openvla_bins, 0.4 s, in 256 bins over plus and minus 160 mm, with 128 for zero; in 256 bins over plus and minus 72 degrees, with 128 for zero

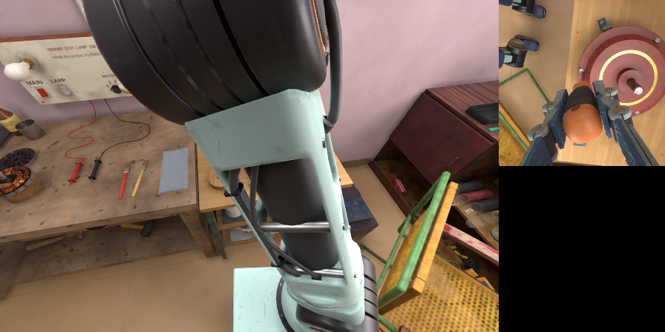R 109 -51 611, -1 63 78, -56 -65 52, 31. Base. Camera 668, 0 -62 -78

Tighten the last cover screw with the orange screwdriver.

128 126 129 128 183 196 2 128 128 128
